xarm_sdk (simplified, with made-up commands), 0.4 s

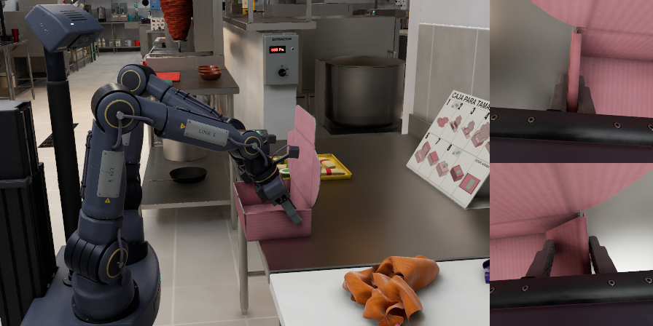R 530 -106 858, 53 6 -84, 1 -100 -7, 46. L 512 119 828, 54 1 -84, 2 -100 0, 9. Base. Camera 293 -1349 1366, 9 95 -28, 99 -10 -2
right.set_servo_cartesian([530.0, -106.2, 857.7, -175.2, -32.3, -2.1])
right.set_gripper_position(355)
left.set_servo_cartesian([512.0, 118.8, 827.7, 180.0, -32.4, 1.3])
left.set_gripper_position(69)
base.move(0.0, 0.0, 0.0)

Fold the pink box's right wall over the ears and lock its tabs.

right.set_servo_cartesian([521.8, -108.4, 834.2, -180.3, -31.9, 0.6])
right.set_gripper_position(285)
left.set_servo_cartesian([511.2, 118.9, 820.1, 180.1, -32.1, 0.7])
left.set_gripper_position(0)
base.move(-0.1, -0.1, 0.0)
